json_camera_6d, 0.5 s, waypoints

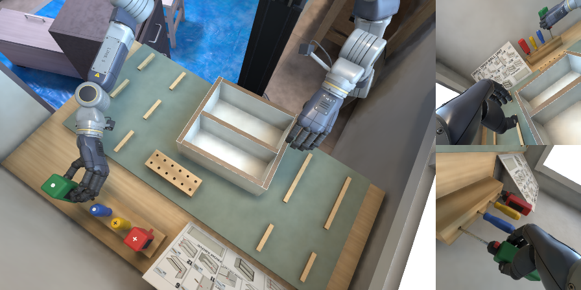R -355 113 617, -62 78 -9, 78 61 -13, 36, tips 13 19 125, 21 70 126, 4 70 126, -12 70 122, -27 69 109. L 200 -29 651, -15 48 86, 51 -71 49, 33, tips 15 -22 124, 21 -71 125, 4 -71 125, -12 -71 122, -27 -73 109. Base. Camera 840, 7 -35 -93
{"right": {"position": [-0.355, 0.113, 0.617], "rotation": [0.044, 0.148, 0.988, 0.785, 0.607, -0.126], "gripper": 0.036, "thumb": [0.013, 0.019, 0.125], "index": [0.021, 0.070, 0.126], "middle": [0.004, 0.070, 0.126], "ring": [-0.012, 0.070, 0.122], "little": [-0.027, 0.069, 0.109]}, "left": {"position": [0.200, -0.029, 0.651], "rotation": [-0.845, -0.516, 0.137, 0.511, -0.708, 0.487], "gripper": 0.033, "thumb": [0.015, -0.022, 0.124], "index": [0.021, -0.071, 0.125], "middle": [0.004, -0.071, 0.125], "ring": [-0.012, -0.071, 0.122], "little": [-0.027, -0.073, 0.109]}, "base": [0.000, 0.000, 0.000]}

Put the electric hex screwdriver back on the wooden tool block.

{"right": {"position": [-0.354, 0.114, 0.621], "rotation": [0.049, 0.144, 0.988, 0.786, 0.606, -0.127], "gripper": 0.021, "thumb": [0.014, 0.052, 0.115], "index": [0.021, 0.053, 0.121], "middle": [0.004, 0.060, 0.123], "ring": [-0.012, 0.066, 0.121], "little": [-0.027, 0.066, 0.109]}, "left": {"position": [0.201, -0.030, 0.651], "rotation": [-0.845, -0.517, 0.136, 0.511, -0.708, 0.487], "gripper": 0.034, "thumb": [0.015, -0.023, 0.124], "index": [0.020, -0.070, 0.125], "middle": [0.004, -0.071, 0.125], "ring": [-0.012, -0.071, 0.122], "little": [-0.028, -0.073, 0.109]}, "base": [0.000, 0.000, 0.000]}
